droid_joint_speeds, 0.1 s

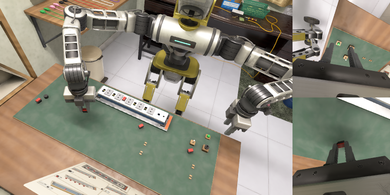R joints 106 55 -112 91 -82 81 10, 479 -315 87, 1 0 -100, -41 91 -1, 19. L joints 100 69 -92 120 -83 95 -36, 370 285 133, 0 0 -100, 100 7 0, 40. Torso joints 320. Base. Camera 824 10 728, -62 -11 -78, -31 94 11

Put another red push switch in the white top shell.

[0.11, 0.31, 0.10, 0.87, -0.07, 0.13, -0.69, 1.00, 0.00, 0.01, 0.00, 0.00, 0.00, 0.00, 0.00, 0.64, 0.000, 0.000, 0.000, 0.00]
